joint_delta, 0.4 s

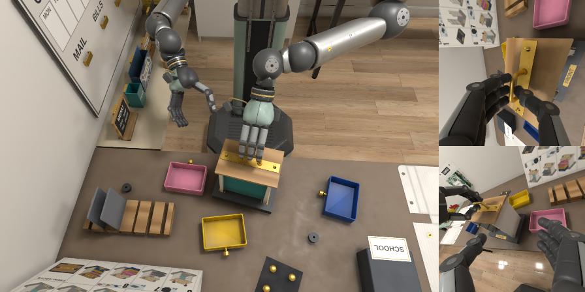R joints -22 5 15 117 -47 -29 133, 491 -196 989, 76 41 -51, 19 -89 -43, 89, tips 0 -54 145, 23 53 147, 0 53 147, -23 53 146. L joints 37 17 -65 93 -15 -69 72, 616 -30 997, 66 -11 -74, -73 14 -67, 4, tips 0 12 145, 23 -9 147, 0 -10 146, -23 -10 146. Torso joints 926. Base. Camera 987 -63 1661, -50 -7 -86, -8 100 -3

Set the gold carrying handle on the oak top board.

R501500500499500500500501t500500500i500500500m500500500r500500500 L500500498498501502500503t500501500i500498500m500499500r500498500 B500500500
